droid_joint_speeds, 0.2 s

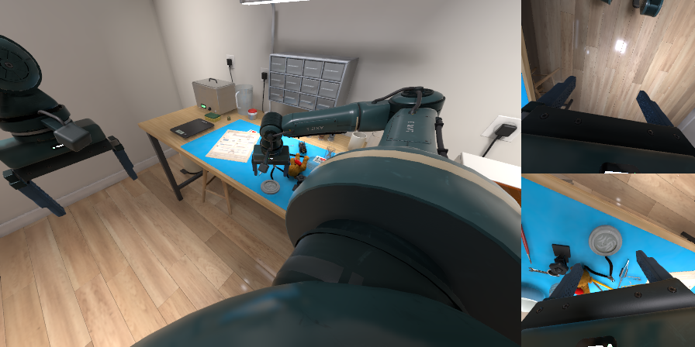R joints 14 95 -26 118 -106 76 -95, 362 -468 842, 14 -21 -97, 82 58 -1, 96. L joints 106 1 -89 69 105 -97 68, 476 -52 1010, 0 0 -100, 0 100 0, 110. Torso joints 314. Camera 83 -66 1251, 48 -59 -65, -78 -63 0

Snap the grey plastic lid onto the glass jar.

[-0.16, -0.15, -0.16, -0.09, -0.28, -0.21, 0.06, 0.13, 0.00, -0.01, 0.00, -0.01, 0.00, 0.00, 0.00, 0.00, 0.000]
